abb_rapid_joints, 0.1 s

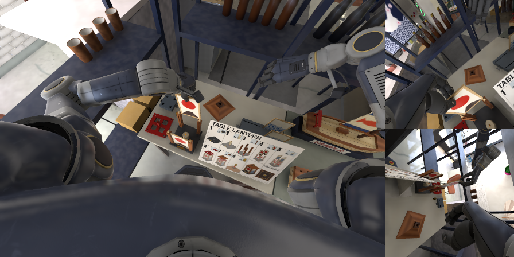R joints 66 78 -77 87 116 -77 -102, 502 -238 403, 47 17 -87, -34 94 0, 24, tips 15 27 124, 23 66 126, 7 66 125, -10 40 66, -22 39 59. L joints 41 70 -83 128 44 -88 59, 403 71 374, 3 -1 -100, -94 34 -3, 0, tips 16 -39 125, 24 -56 125, 6 -53 125, -10 -42 57, -22 -41 52. Torso joints 750. Base. Head 8 67. Camera 91 7 806, 38 5 -92, 14 -99 0
T_ROB_R: MoveAbsJ [66.0,77.8,-76.7,87.1,115.8,-76.9,-102.3], vmax, fine, tool0;
T_ROB_R: g_MoveTo 24.4;
T_ROB_R: Set_thumb [14.9,26.8,124.2];
T_ROB_R: Set_index [23.5,66.3,125.8];
T_ROB_R: Set_middle [6.7,66.2,125.5];
T_ROB_R: Set_ring [-10.2,40.4,65.8];
T_ROB_R: Set_little [-21.7,39.4,59.5];
T_ROB_L: MoveAbsJ [41.3,69.8,-83.0,127.6,43.5,-88.3,58.5], vmax, fine, tool0;
T_ROB_L: g_MoveTo 0.4;
T_ROB_L: Set_thumb [15.6,-39.1,125.0];
T_ROB_L: Set_index [23.7,-55.6,125.1];
T_ROB_L: Set_middle [6.3,-53.5,124.8];
T_ROB_L: Set_ring [-10.3,-42.1,57.4];
T_ROB_L: Set_little [-21.5,-41.0,51.9];
Set_torso [749.7];
Set_base [0.0,0.0,0.0];
Set_head [7.8,67.1];

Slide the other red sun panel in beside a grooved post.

T_ROB_R: g_MoveTo 25.2;
T_ROB_R: Set_thumb [14.8,26.6,124.2];
T_ROB_R: Set_middle [6.6,66.2,125.5];
T_ROB_R: Set_little [-21.5,39.5,59.5];
T_ROB_L: MoveAbsJ [41.1,70.2,-82.3,127.6,44.1,-88.7,58.5], vmax, fine, tool0;
T_ROB_L: g_MoveTo 0.2;
T_ROB_L: Set_thumb [16.1,-47.6,122.5];
T_ROB_L: Set_index [22.8,-52.4,123.5];
T_ROB_L: Set_middle [5.9,-48.7,122.6];
T_ROB_L: Set_ring [-10.5,-42.4,57.3];
T_ROB_L: Set_little [-21.1,-41.0,51.7];
